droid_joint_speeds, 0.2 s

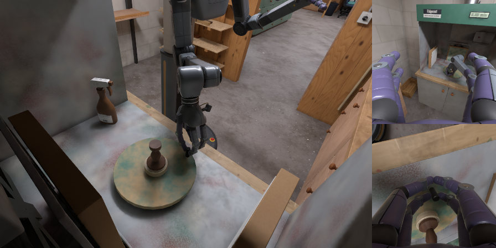R joints 0 -9 35 114 -4 -93 -25, 452 -528 71, 25 -11 -96, 94 -19 27, 0, tips 22 -8 175, 22 8 175, -22 19 176, -22 -15 176. L joints -1 28 5 131 -82 63 -132, 487 41 525, 34 -94 -7, -94 -34 5, 151, tips 22 88 176, 22 -88 176, -22 -88 176, -22 88 176. Torso joints 853. Camera 729 -941 641, -45 58 -68, 75 66 7

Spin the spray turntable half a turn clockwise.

[0.44, 0.12, 0.09, -0.44, -0.17, 0.06, 0.57, 1.00, 0.000, 0.000, 0.000, 0.000, 0.000, 0.000, 0.000, 0.000, 0.000, 0.000, 0.000, 0.000, 0.00, 0.00, 0.00, 0.00, 0.00, 0.00, 0.00, 0.00, 0.000, 0.000, 0.000, 0.000, 0.000, 0.000, 0.000, 0.000, 0.000, 0.000, 0.000, 0.000, 0.000]
